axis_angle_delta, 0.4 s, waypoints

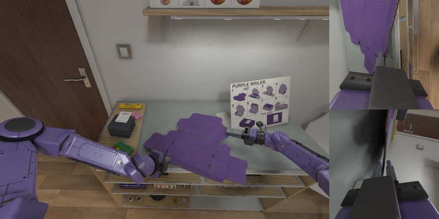R 679 -201 898, 29 91 -28, -25 36 90, 16. L 439 87 892, 61 -31 -73, -75 6 -66, 6. Base. Head 14 41. Camera 132 20 1465, 74 19 -65, 24 -97 0

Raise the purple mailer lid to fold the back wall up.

right position: -0.6 1.3 4.9; rotation: -0.49 -0.80 0.36 0.5; gripper: 0.0
left position: 0.0 0.0 0.0; rotation: 0.59 0.80 -0.04 0.3; gripper: 0.0
base: 0.0 0.0 0.0
